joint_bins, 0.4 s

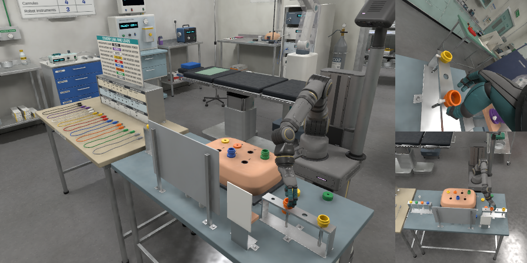R joints -25 26 -17 93 46 38 -64, 551 169 134, 1 0 -100, 71 70 1, 46, tips 12 10 105, 20 69 106, 5 68 105. Torso joints 471. Base. Camera 1308 581 757, -60 -69 -40, -74 67 -4

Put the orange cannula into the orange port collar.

130 130 130 130 131 125 124 107 128 132 128 128 122 128 128 123 128 128 128 128 128
